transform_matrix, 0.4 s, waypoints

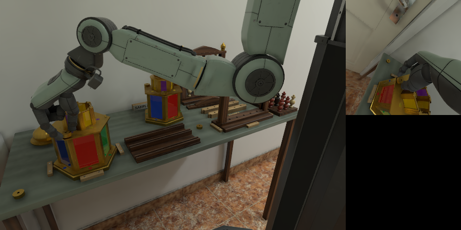R 551 45 156, 8 -19 -98, 93 37 0, 0, tips 6 42 149, 34 68 150, 8 52 85, -13 50 75. Base. Camera 201 469 423, 14 -89 -43, -99 -15 -1
matrix: -0.363 0.928 0.077 0.551 0.908 0.371 -0.192 0.045 -0.207 0.000 -0.978 0.156; gripper: 0.000; thumb: 0.006 0.042 0.149; index: 0.034 0.068 0.150; middle: 0.008 0.052 0.085; ring: -0.013 0.050 0.075
base: 0.000 0.000 0.000

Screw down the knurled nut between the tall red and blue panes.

matrix: -0.363 0.929 0.076 0.551 0.908 0.371 -0.192 0.045 -0.206 -0.001 -0.978 0.155; thumb: 0.021 0.046 0.147; index: 0.025 0.063 0.147
